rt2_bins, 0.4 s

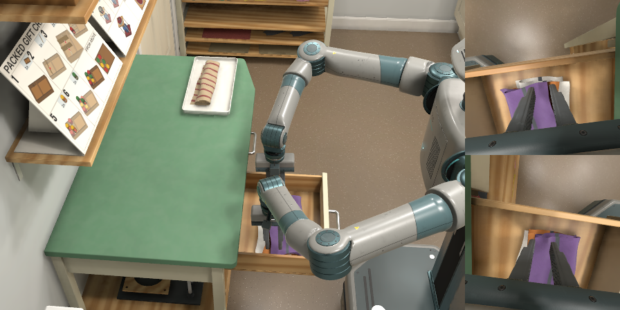R 585 -83 743, -6 0 -100, -100 0 6, 30. L 586 153 743, -6 1 -100, 100 -1 -6, 30. Base. Camera 602 1268 2195, 7 -72 -69, -100 -8 -2

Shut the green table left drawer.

0 136 130 159 128 98 127 195 139 129 161 126 98 128 195 128 128 128
